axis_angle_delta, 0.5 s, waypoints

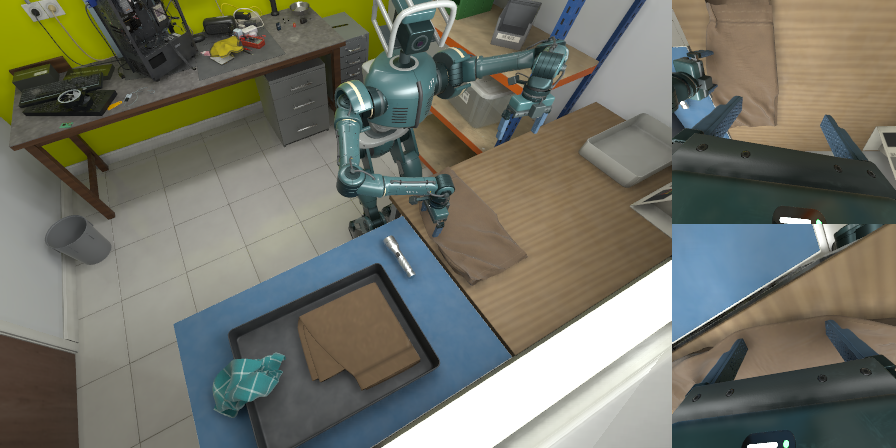R 455 -101 18, -1 0 -100, -97 25 1, 110. L 438 173 316, 10 -3 -99, 26 97 0, 110. Base. Camera 903 -668 1021, -50 21 -84, 44 90 -4

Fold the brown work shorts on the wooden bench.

right position: -0.8 -2.1 6.1; rotation: -0.61 0.74 -0.30 0.2
left position: 0.0 0.0 0.0
base: 0.0 0.0 0.0
